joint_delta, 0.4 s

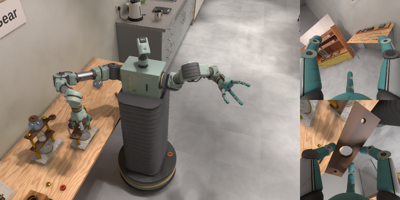R joints 104 44 -88 99 146 -125 4, 496 -239 324, -1 0 -100, -10 99 0, 64, tips 0 -47 147, 28 20 145, -30 22 145. L joints 139 18 67 144 1 -138 15, 202 627 544, 69 72 -7, 72 -69 0, 142, tips 0 82 147, 71 -41 147, -71 -41 147. Torso joints 373. Base. Camera 1402 508 1500, -71 -24 -66, -31 95 -1

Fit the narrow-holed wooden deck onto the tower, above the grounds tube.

R511468496477508500505485t500517498i500492500m505486497 B500500500
